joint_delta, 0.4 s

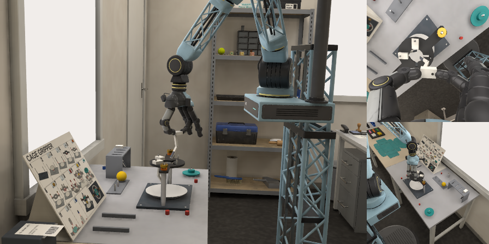R joints -67 37 -53 133 55 35 112, 489 172 259, 1 0 -100, -77 -64 -1, 29, tips 0 -26 157, 30 95 176, 0 26 159, -30 98 175. Torso joints 651. Base. Camera 515 1873 574, -3 -99 -15, -100 2 3

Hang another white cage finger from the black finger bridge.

R551505562513571450426486t500515493m500476488r500500500 B500500500
